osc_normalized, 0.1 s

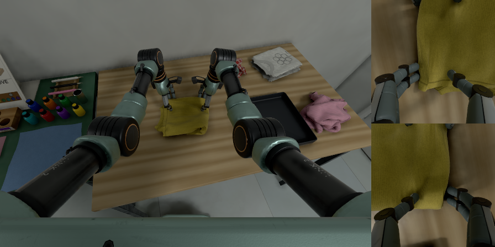R 638 -79 823, -2 22 -97, 100 -1 -2, 55, tips 0 -37 146, 12 36 147, -12 36 147. L 639 67 822, -2 -23 -97, -100 1 2, 55, tips 0 37 145, 12 -36 147, -12 -36 147. Base. Head 0 57. Camera 125 0 1449, 54 0 -84, 0 -100 0

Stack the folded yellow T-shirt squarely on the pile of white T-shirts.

[-0.004, 0.000, -0.004, 0.000, 0.000, 0.000, 0.11, 0.000, 0.000, 0.000, 0.000, 0.000, 0.000, 0.000, 0.000, 0.000, 0.000, 0.000, 0.000, 0.000, 0.000, 0.000, 0.12, 0.000, 0.000, 0.000, 0.000, 0.000, 0.000, 0.000, 0.000, 0.000, 0.000, 0.000, 0.000, 0.000, 0.000]
